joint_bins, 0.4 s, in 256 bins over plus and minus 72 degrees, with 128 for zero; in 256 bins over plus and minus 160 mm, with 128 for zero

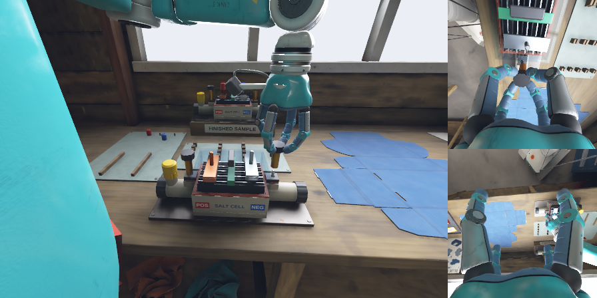R joints 112 17 -52 64 101 -116 -14, 418 29 450, 0 0 -100, 0 100 0, 126, tips 0 -73 123, 72 0 123, 0 72 123, -72 0 123. L joints 67 65 -69 117 -96 84 165, 403 258 143, 0 0 -100, -16 99 0, 23, tips 0 17 123, 19 0 123, 0 -19 123, -17 0 123. Torso joints 482. Base. Head 53 28. Camera 132 72 298, 54 70 -47, 79 -61 0

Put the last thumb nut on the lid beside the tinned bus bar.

128 128 128 128 128 128 128 255 128 128 128 128 128 128 128 128 128 128 128 128 128 127 127 128 127 129 129 15 128 128 128 128 128 128 128 128 128 128 128 128 128 128 128 128 128 128
